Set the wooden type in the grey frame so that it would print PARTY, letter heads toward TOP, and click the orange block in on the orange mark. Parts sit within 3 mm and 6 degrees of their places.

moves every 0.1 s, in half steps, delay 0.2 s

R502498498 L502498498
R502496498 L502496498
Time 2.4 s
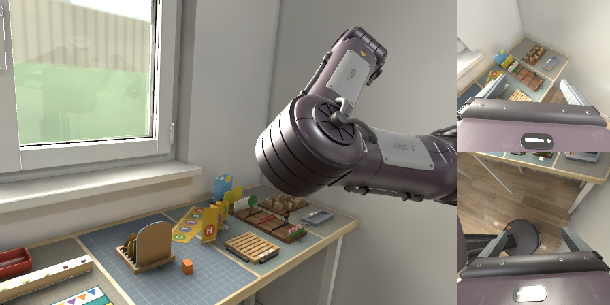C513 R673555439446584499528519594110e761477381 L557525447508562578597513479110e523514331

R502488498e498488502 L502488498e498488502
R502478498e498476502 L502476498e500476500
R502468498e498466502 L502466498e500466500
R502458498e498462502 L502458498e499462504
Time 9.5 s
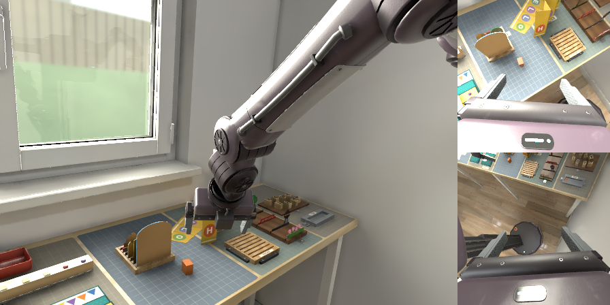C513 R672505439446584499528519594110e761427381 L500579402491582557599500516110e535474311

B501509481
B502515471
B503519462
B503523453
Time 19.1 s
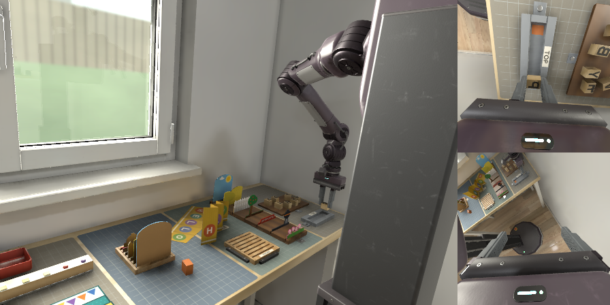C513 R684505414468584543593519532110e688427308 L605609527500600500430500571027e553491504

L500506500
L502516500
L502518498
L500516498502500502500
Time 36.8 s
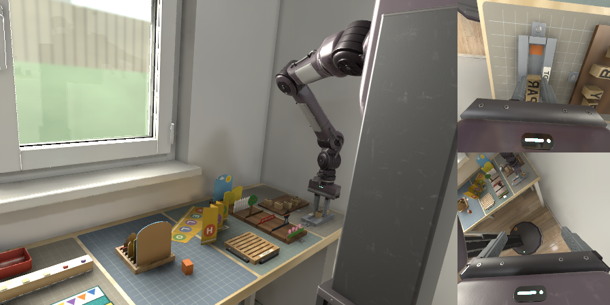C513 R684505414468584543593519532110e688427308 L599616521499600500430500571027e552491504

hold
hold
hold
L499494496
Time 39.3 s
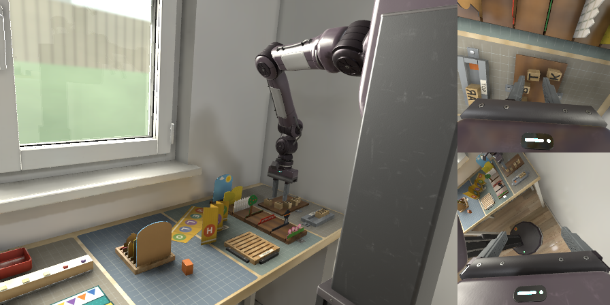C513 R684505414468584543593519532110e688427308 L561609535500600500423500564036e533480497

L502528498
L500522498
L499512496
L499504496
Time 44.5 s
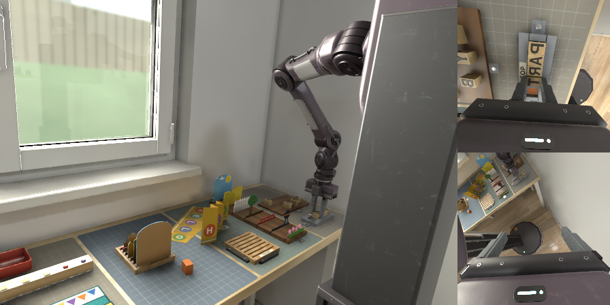C513 R684505414468584543593519532110e688427308 L595616518499600500570500428027e550488504

hold
hold
L500500498502500500512
hold
hold
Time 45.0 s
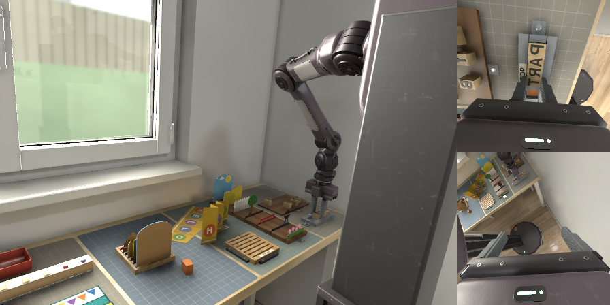C513 R684505414468584543593519532110e688427308 L595616518500600500570500428027e550488504

hold
L500498498
hold
L500490498
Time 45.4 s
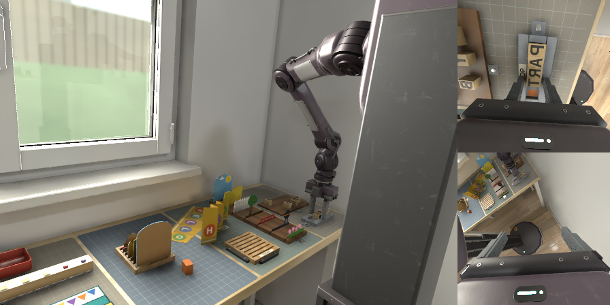C513 R684505414468584543593519532110e688427308 L595616518500600500570501428039e550488504

L498478498
L496462501502500498500
L495446507503500495500
L488450521508500490500
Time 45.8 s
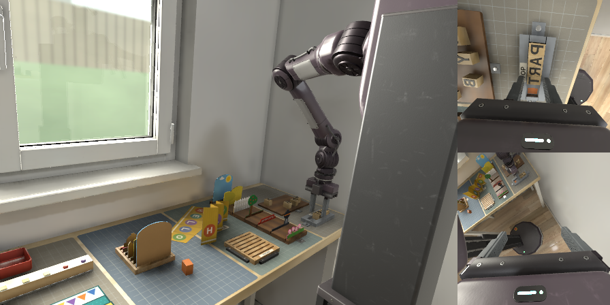C513 R684505414468584543593519532110e688427308 L595612518500600501570501428039e547486503

L475472539517498483500
L468490555524498477500
L465496562526498475500
L465496562527498472500
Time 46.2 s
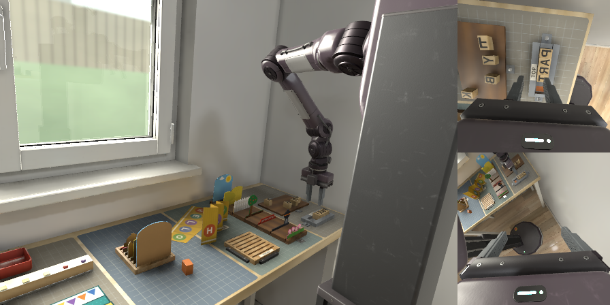C513 R684505414468584543593519532110e688427308 L590605526512598513570501429039e536480498

L465494562527498472500
L464498558526498475500
L468506555526498475500
L473510542521500480500
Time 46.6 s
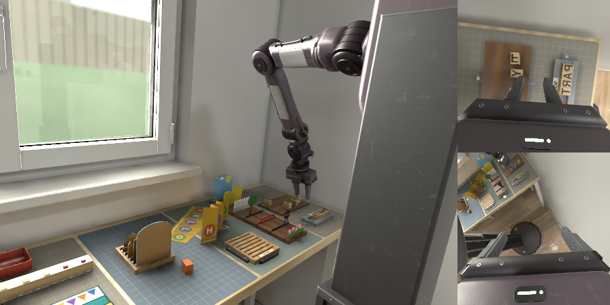C513 R684505414468584543593519532110e688427308 L583605540531590532572500430039e530477495

L486510521510500490500
L495508507505500495500
hold
hold
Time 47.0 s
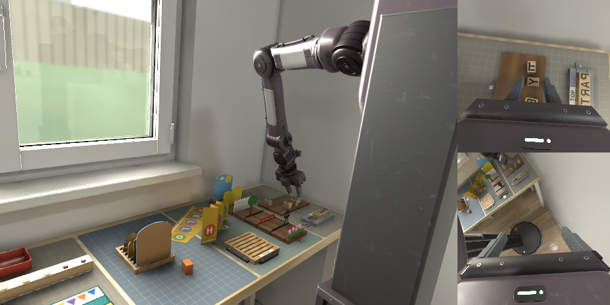C513 R684505414468584543593519532110e688427308 L579607547539583540572500430039e532480496

hold
hold
L500502498
L502510500
L502520498
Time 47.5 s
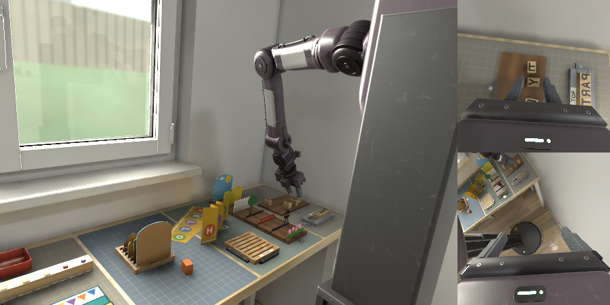C513 R684505414468584543593519532110e688427308 L579607547539583540572500430039e532480496

L500528498
L499524496
L500512498
L498504498
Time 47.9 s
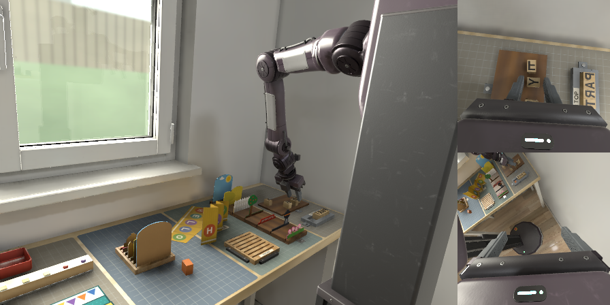C513 R684505414468584543593519532110e688427308 L579613547539583540572500430039e536484498

L499500496
hold
L500498498500498502477
hold
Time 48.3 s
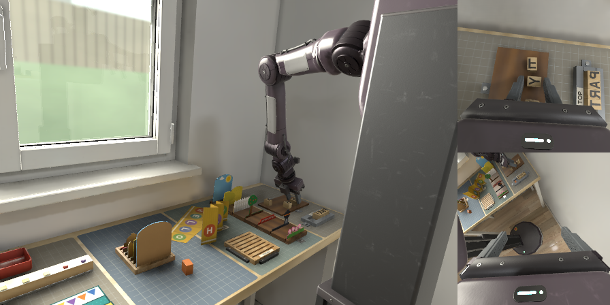C513 R684505414468584543593519532110e688427308 L579614547539583540572500430039e536485498

L502498498500500500500
hold
hold
hold
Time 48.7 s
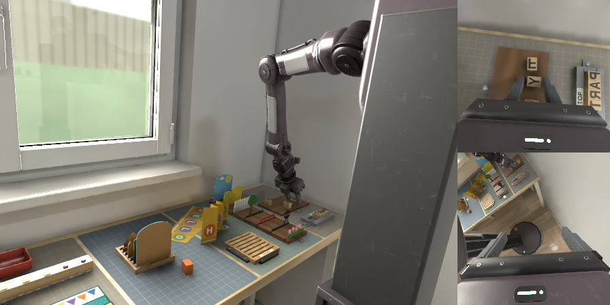C513 R684505414468584543593519532110e688427308 L579614547539583541572500431028e536485498

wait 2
L500484498
L499470496
L501458494
L504454487
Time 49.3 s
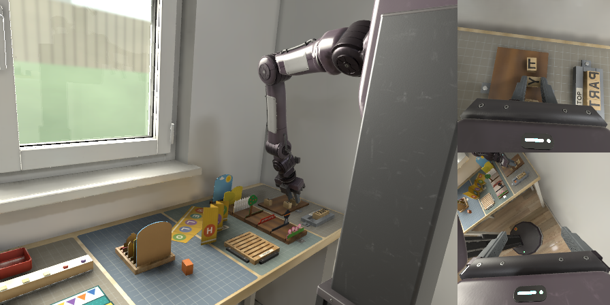C513 R684505414468584543593519532110e688427308 L579612547539583541572500431027e534483497

L515470461
L525488430500502500500
L534496410500504500500
L538500401
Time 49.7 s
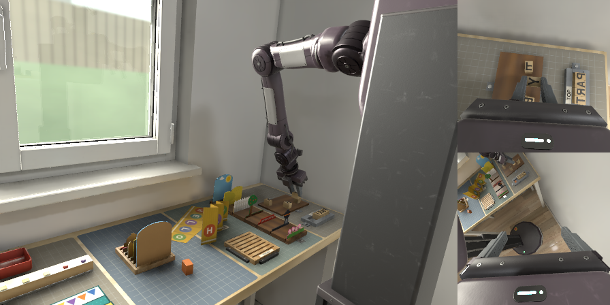C513 R684505414468584543593519532110e688427308 L581605541539583540572500431027e529477494

L536506402500502500500
L532512412
L519514441
L509510472
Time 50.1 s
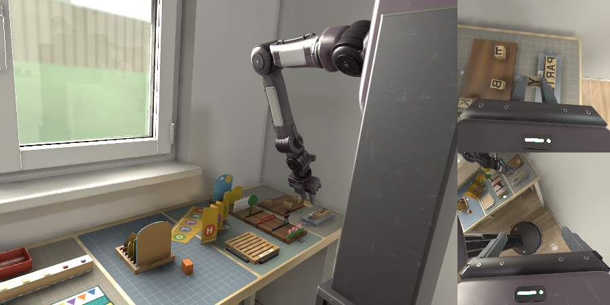C513 R684505414468584543593519532110e688427308 L589606520539583540571501429027e530479495

L504504489500502498500
hold
hold
hold
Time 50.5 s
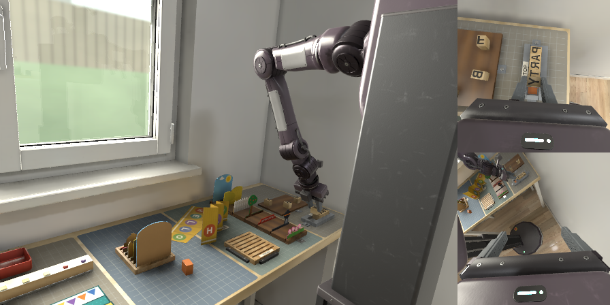C513 R684505414468584543593519532110e688427308 L592608514540583539570500429027e532481496

L500508498
L500518498
L502520498
L500516498
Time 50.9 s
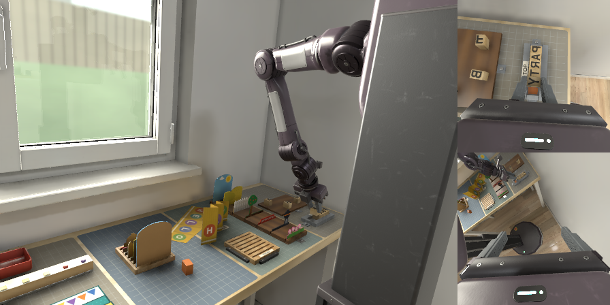C513 R684505414468584543593519532110e688427308 L592610514540583539570500428027e533483496

L500514498
L500514500
L502512500
L500510500
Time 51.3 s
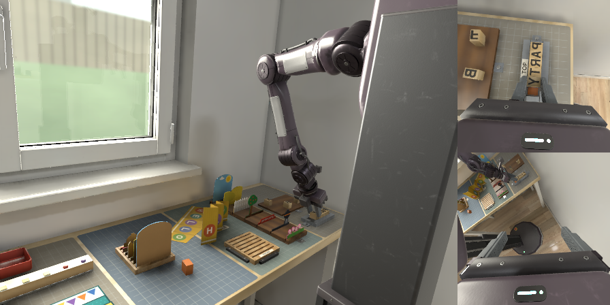C513 R684505414468584543593519532110e688427308 L592614515540583539570499429027e535486497

L500504500
hold
hold
L500500500500500502512
hold
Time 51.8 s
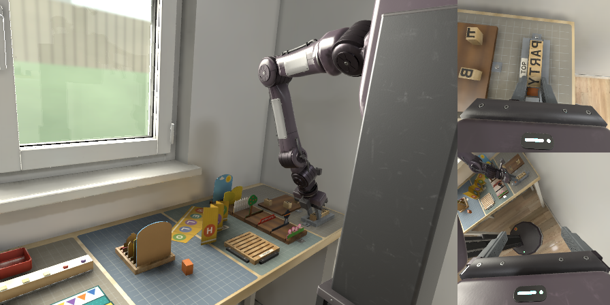C513 R684505413468584543593519532110e688427308 L592615515540583539570500428027e536487498

hold
hold
hold
L499498496
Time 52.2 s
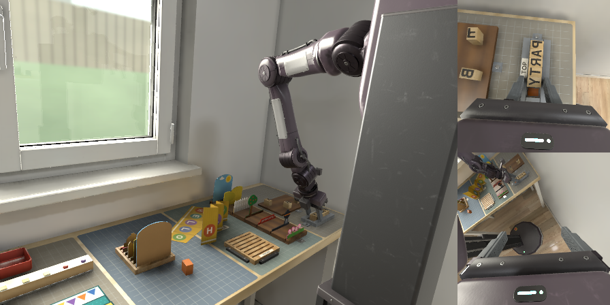C513 R684505414468584543593519532110e688427308 L592615515540583539570500429039e536487498

L499492496
L499482496
L497460494500498498500
L490434492498494498500
L473416477487484498500
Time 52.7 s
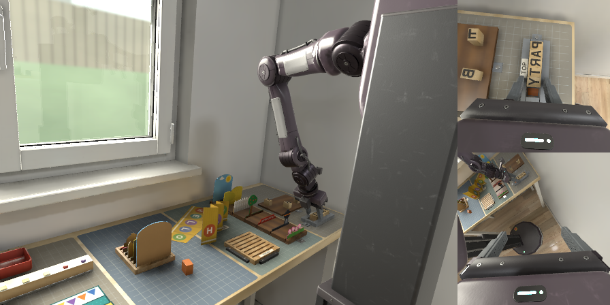C513 R684505414468584543593519532110e688427308 L592613515540583539570500429039e533484497

L451412454475466497500e428418442
L431428438469452496500
L424456429467446498500
L420480430465442500500
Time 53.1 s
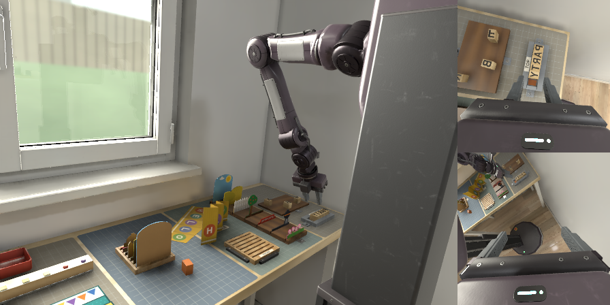C513 R684505414468584543593519532110e688427308 L584595508534587535582490444039e519466485

L420496430467440500500
L420502430470440504500e482472467
L418502430472438505500e481476465
L417500428475438507500
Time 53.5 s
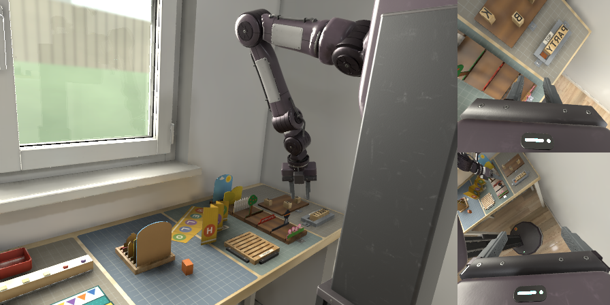C513 R684505414468584543593520532110e688427308 L566591493521595524598482489039e514457477

L417500426477438508500
L417500428479436510500
L417500428482436514500e492486477
L419500428485436515500e498488490
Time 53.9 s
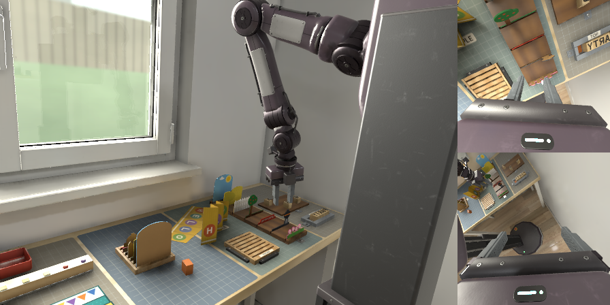C513 R684505413468584543593519532110e688427308 L548591477506599513592489538039e512452471

L419500428487436517500e516488519
L415500428489436518500e528492540
L418498430492436520500e531502547
L418498430494436522500e532512549
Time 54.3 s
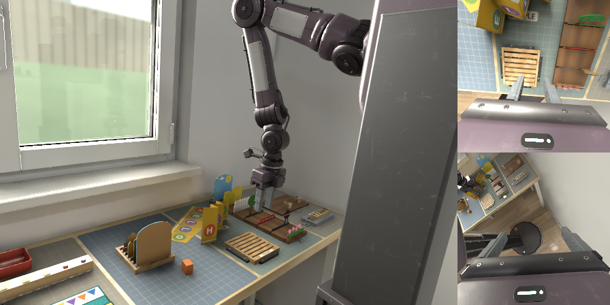C513 R684505413468584543593519532110e688427308 L529592462491600501562505578039e514450473

L417498428497436525500e530524549
L417498428499436527500e530536549
L419498428501438528500e527546546
L420512430504440530500e524570542
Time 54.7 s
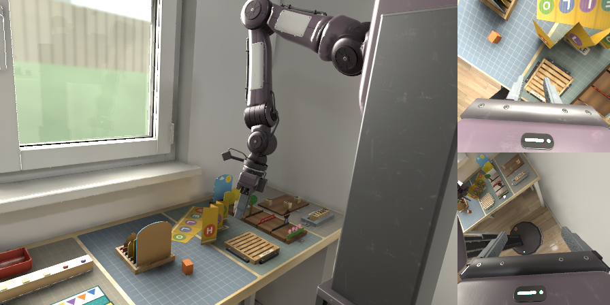C513 R684505414468584543593519532110e688427308 L511591446476596489516515597039e521455484

L418532430506440531500e524596540
L422554431506442531500
L427570434508448531500
L446566453507462525500e511608492
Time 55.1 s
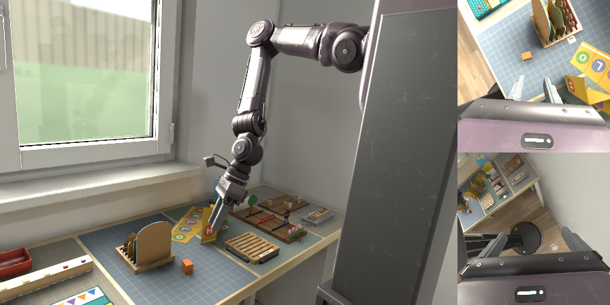C513 R684505414468584543593519532110e688427308 L493596431463590477468511594039e526475492

L472544473505480515500
L490522488501492508500
hold
hold
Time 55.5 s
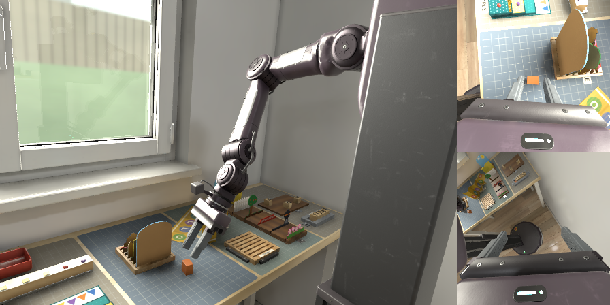C513 R684505414468584543593519532110e688427308 L483608422455585471446500584039e528492491

hold
hold
hold
L498500498
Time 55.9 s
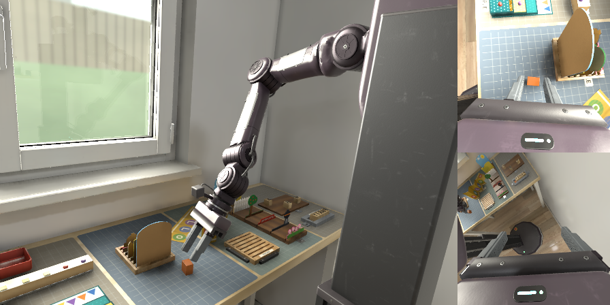C513 R684505414468584543593519532110e688427308 L483609422455584471445500584039e528492491

L498502498
L498500498
hold
hold
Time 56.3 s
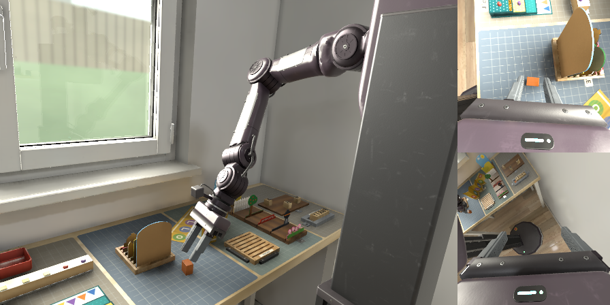C513 R684505414468584543593519532110e688427308 L483609423455584471445500584039e528492491

hold
L500506498
L502512498
L502522498
L500530500
L502524498
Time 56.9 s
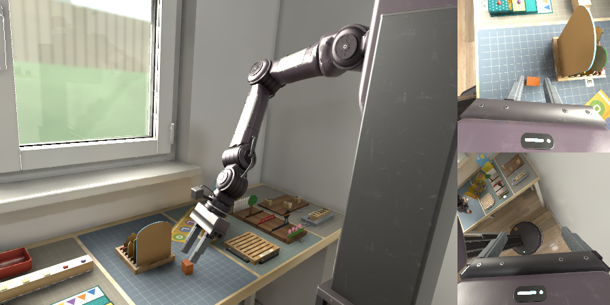C513 R684505414468584543593519532110e688427308 L483611422455584471445500584039e528495490

L500514498
L500506498
hold
hold
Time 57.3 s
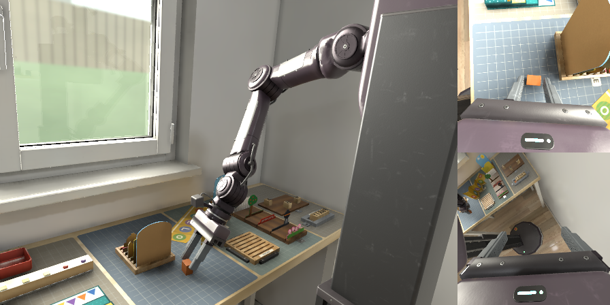C513 R684505414468584543593519532110e688427308 L483616423455584471445500584039e529498489

L500500498502500498477
hold
L498500498500500500500
hold
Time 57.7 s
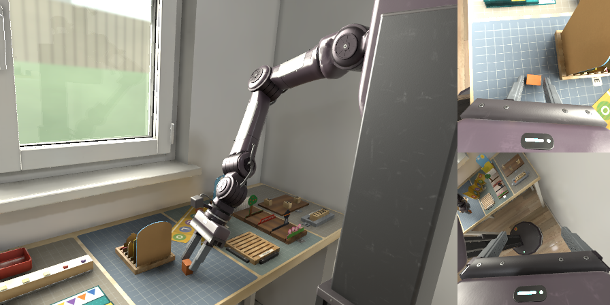C513 R684505414468584543593519532110e688427308 L483616422456585471445500584039e529498489

hold
hold
hold
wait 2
L500486498
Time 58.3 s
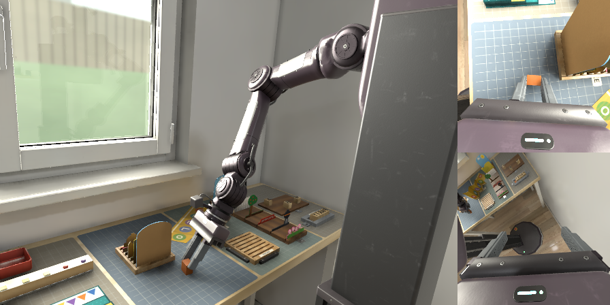C513 R684505414468584543593519532110e688427308 L483616423456585471445500584027e529498489

L500470498
L502444500500502500500
L507418505499506496500
L529410525497522484500
L555416545493540473500
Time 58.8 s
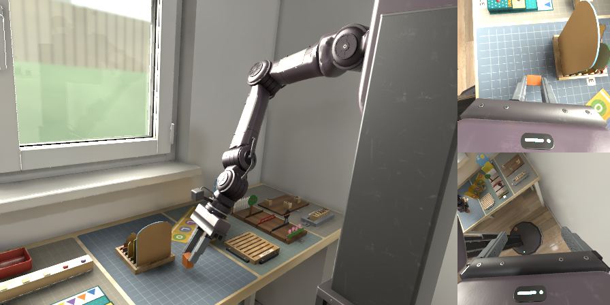C513 R684505414468584543593519532110e688427308 L484606423455585471446500584027e527486491

L574442559492554469500
L584472568491562465500
L585490572493566465500
L585498573498568468500
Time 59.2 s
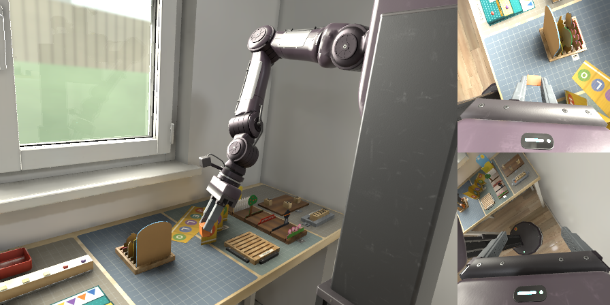C513 R684505414468584543593519532110e688427308 L497591434465591479478513597027e527462491

L585502573500570469500
L585502572503570471500e502468491
L585502572505570475500e500474490
L585502572508572478500e501480494
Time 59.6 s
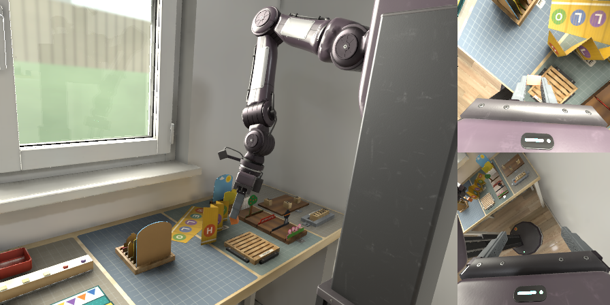C513 R684505414468584543593519532110e688427308 L516590450480598492533514593027e528453490

L587500571510572480500
L585498572513572481500
L585498572515570483500
L585498572520570486500
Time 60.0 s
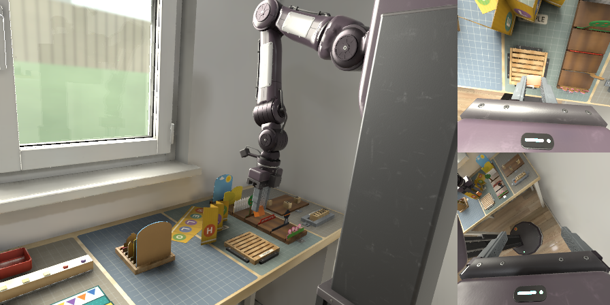C513 R684505414468584543593519532110e688427308 L535591467496600505578500562027e528450489

L585498572522570488500
L585498572525570491500
L585498572529570492500
L587500571531568494500
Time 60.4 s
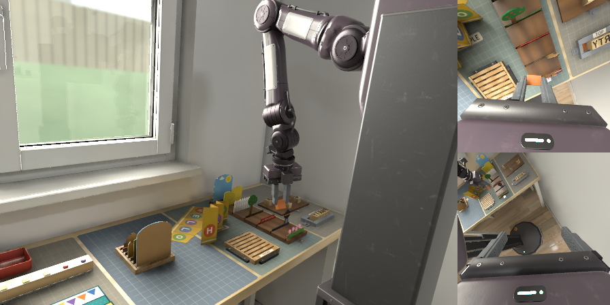C513 R684505414468584543593519532110e688427308 L554591483512598517598486512027e528451489

L585514572532566498500
L583532572535566500500
L580558566537562501500
L570574558535552502500
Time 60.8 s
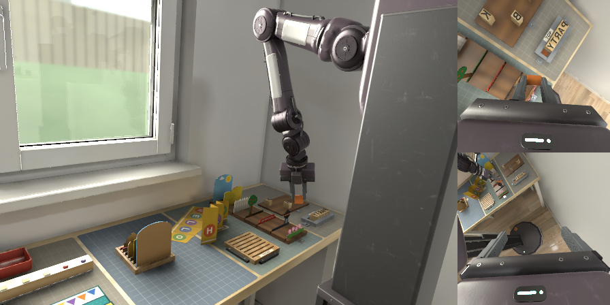C513 R684505414468584543593519532110e688427308 L574593499527592529590487458027e528461492

L545560536523534502500
L521534516511516502500
L506514501504506501500
hold
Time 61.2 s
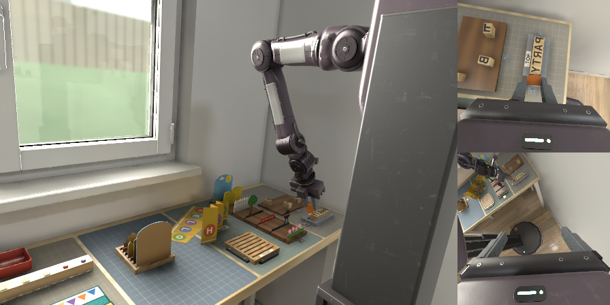C513 R684505414468584543593519532110e688427308 L587606511537585537571499430027e529479494

hold
L498498498
L498500498
L500508498
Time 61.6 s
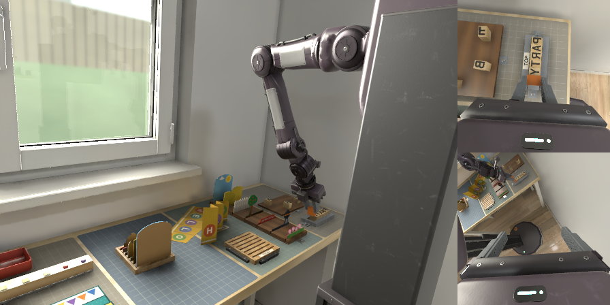C513 R684505413468584543593519532110e688427308 L587608511538585537570500429027e529480494

L501516496
L502518498
L502516498
L500514498
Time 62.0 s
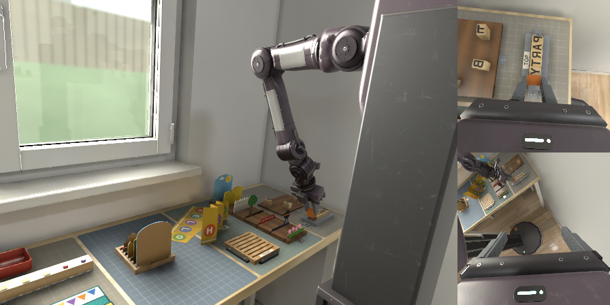C513 R684505414468584543593519532110e688427308 L587610511538585537570500429027e530483494

L500514498
L500512500
L496510501
L496504501500500500500
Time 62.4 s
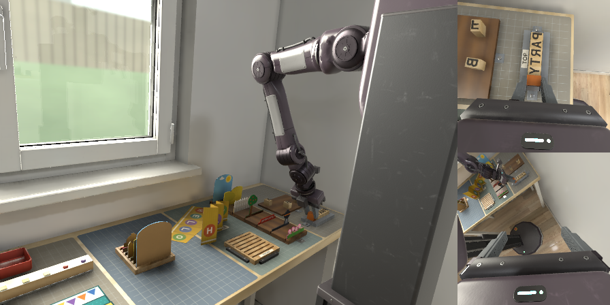C513 R684505413468584543593519532110e688427308 L588614511538585537570500428027e530486494

hold
hold
L496506499
L496512499
